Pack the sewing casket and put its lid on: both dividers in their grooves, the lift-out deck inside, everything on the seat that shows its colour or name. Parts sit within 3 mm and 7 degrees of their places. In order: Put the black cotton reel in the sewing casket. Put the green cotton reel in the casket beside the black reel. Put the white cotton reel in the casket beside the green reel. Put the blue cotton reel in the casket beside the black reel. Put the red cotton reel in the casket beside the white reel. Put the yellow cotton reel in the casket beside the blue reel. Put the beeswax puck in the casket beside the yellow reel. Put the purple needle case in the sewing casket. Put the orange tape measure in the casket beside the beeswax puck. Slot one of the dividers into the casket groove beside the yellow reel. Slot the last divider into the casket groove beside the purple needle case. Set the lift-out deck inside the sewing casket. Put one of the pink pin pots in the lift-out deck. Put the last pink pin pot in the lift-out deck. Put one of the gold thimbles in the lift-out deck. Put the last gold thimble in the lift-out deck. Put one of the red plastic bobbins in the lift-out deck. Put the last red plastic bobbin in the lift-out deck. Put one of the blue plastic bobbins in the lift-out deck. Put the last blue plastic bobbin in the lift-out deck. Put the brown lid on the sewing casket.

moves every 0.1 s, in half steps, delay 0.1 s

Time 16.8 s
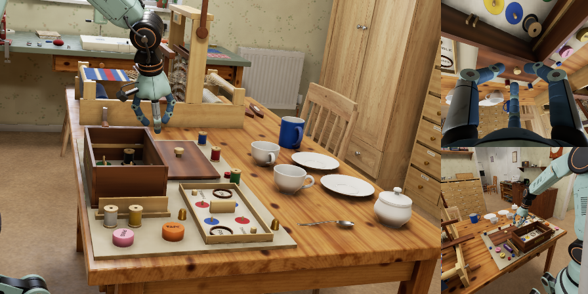C518 R474594569509595530483472594039t500472647i524514647m476514647e399491533

R603522486505534527500
R602526487502532527500
R602528487501532526500
R602530487501532526500
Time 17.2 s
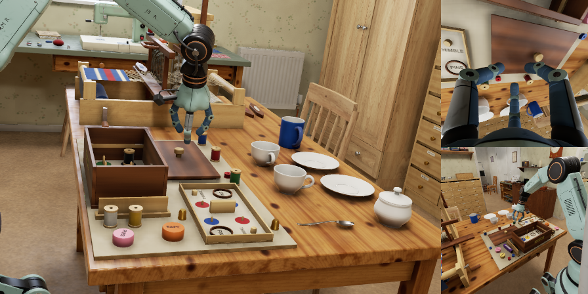C518 R495599566495595532512469594040t500472647i524514647m476514647e423505535

R600530485499530524500
R597532488500526521500
R583532490499520517500
R562530492499512511500
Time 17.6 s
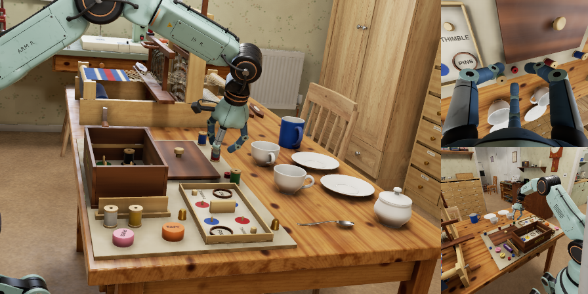C518 R516605563485593533537474589040t500472647i524514647m476514647e444527533

R539526496500506503500
R521522497
R510512499
R504506499
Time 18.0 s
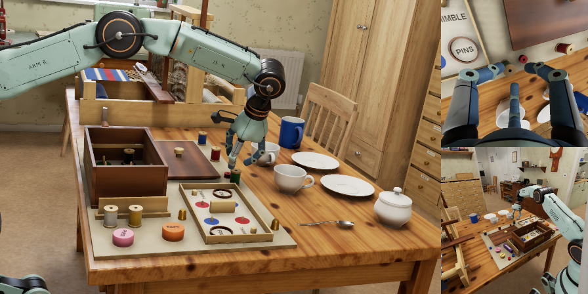C518 R523611562483593533541476588040t500472647i524514647m476514647e449536533

R503502500
hold
hold
hold
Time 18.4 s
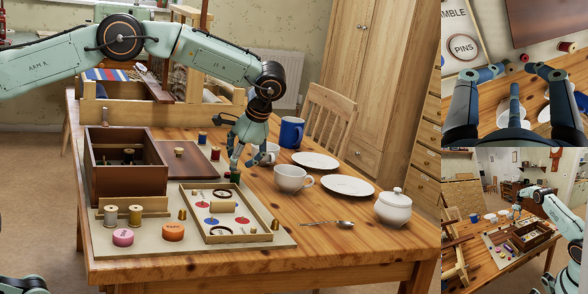C518 R524611562483593533541476588040t500472647i524514647m476514647e449536533

R501508502
R501518502
R501524502
R501524502
R500522500
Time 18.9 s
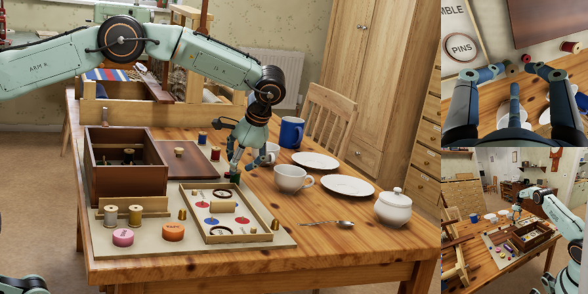C518 R524615562483593533541476588040t500472647i524514647m476514647e450538533

R500516500t500506500i495497500m504497500
R500510500
R500506500t500506500i495497500m504497500
Rt500504500i496497500m505498500
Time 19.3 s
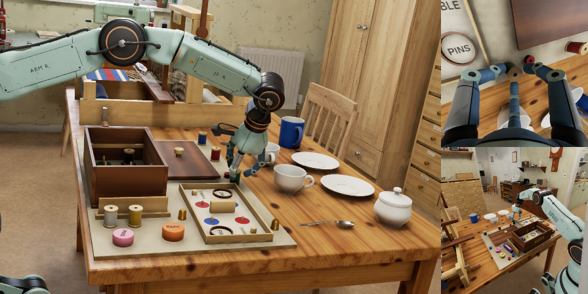C518 R524618562483593533541476588032t500477647i521512647m479512647e451539533

Rt500507497i492495496m508496497
Rt500512495i485491492m514492493
hold
Ri488493494
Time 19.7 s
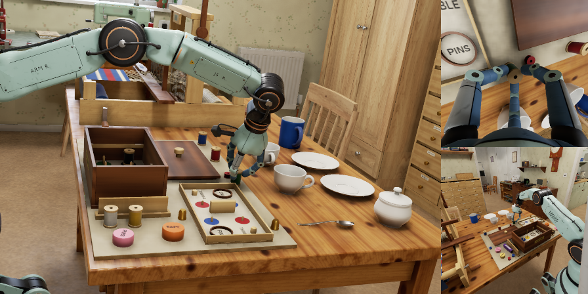C518 R524618562483593533541476588024t500480646i517510646m482510646e451539533

hold
Ri489494495
Rm512493494
R498496501t500509496m511493495
R496478501i490494496
R490454501
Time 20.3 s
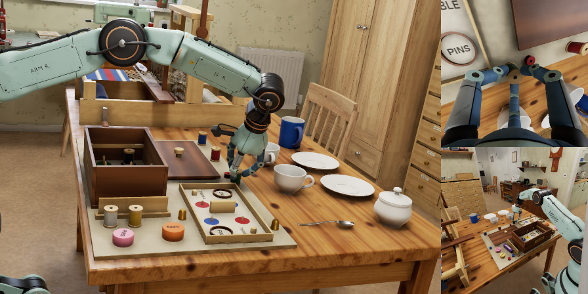C518 R524618563483593533541476588024t500480646i517510646m482510646e450538533

R472432501500498500500
R450420503500492500500
R427426507497486500500
R411442507496482498500
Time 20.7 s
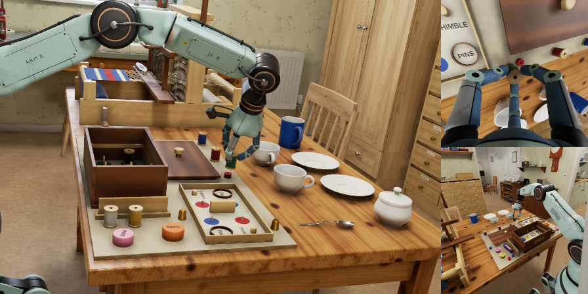C518 R516603563483593533538476589024t500480646i517510646m482510646e441523534

R401456508497478497500t500510496i488493495m513493494
R397468506499476498500i488493494
R396476507497476500500
R394482509497474500500i489493495m512493494
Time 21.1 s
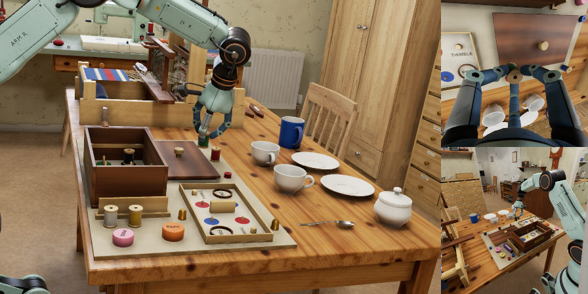C518 R494594565480594528523477595024t500480646i517510646m482510646e424505535

R393484507497474500500
R393486507497474500500t500509496i490494495m511493494
R392488508497474500500
R392494508498474501500
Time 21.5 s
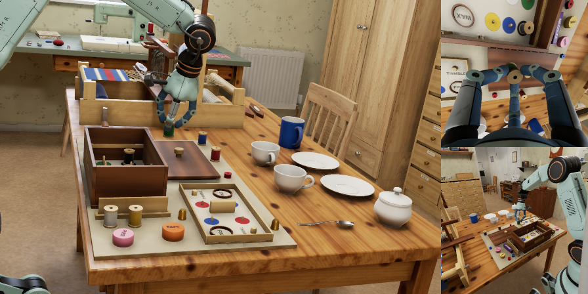C518 R471591566477595522504478597024t500480646i517510646m482510646e406494535

R392504508498476501500
R396516507498478501500
R403536506498480501500
R416554506498484501500t500510496i489493495m512493494
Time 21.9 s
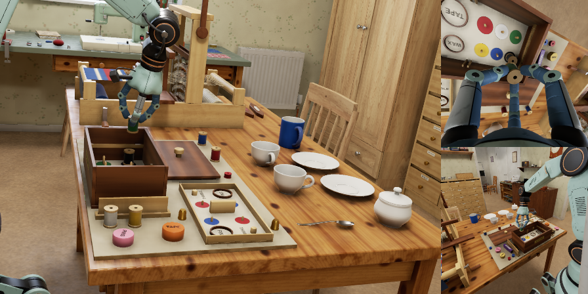C518 R448593568474595517488479597024t500480646i517510646m482510646e393489533

R440562504
R467558502
R487548500
R496532501
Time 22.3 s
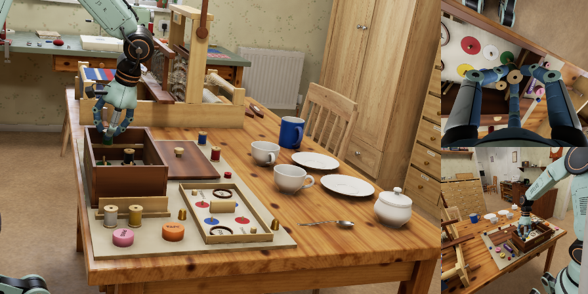C518 R437605569472595515482480596024t500480646i517510646m482510646e394489534

R498518501
R500508500i490494495
hold
hold
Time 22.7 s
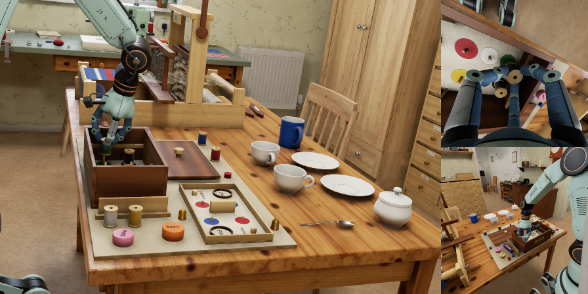C518 R437609569472595515483480596024t500480646i517510646m482510646e396490534

R500500500
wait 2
R499502498503500503500
R497504497505498506500
R497506497505498506500
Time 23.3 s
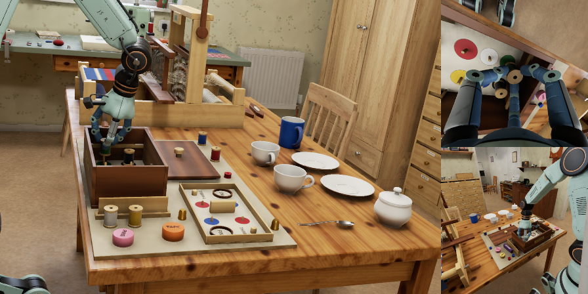C518 R436609568470594517483477596024t500480646i517510646m482510646e397490535

R499508498
R500508500m511493495
R500508500
R500510500
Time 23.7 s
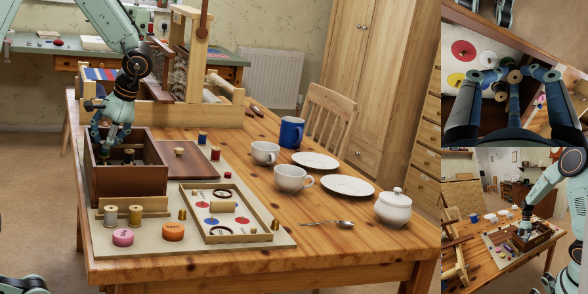C518 R436611568469593518482476595024t500480646i517510646m482510646e398491535

R500510500
R500510500
R500510500
R500510500
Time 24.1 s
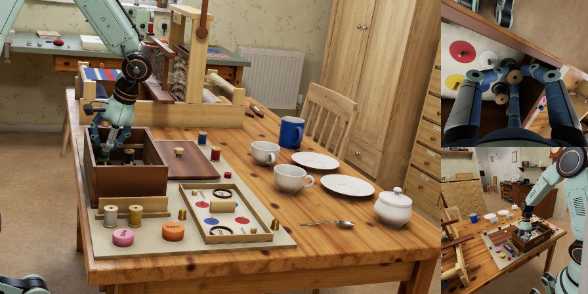C518 R436613568469593518483476596024t500480646i517510646m482510646e400492536

R500510500
R500508500t500509496i491494496
R500508500
R500508500
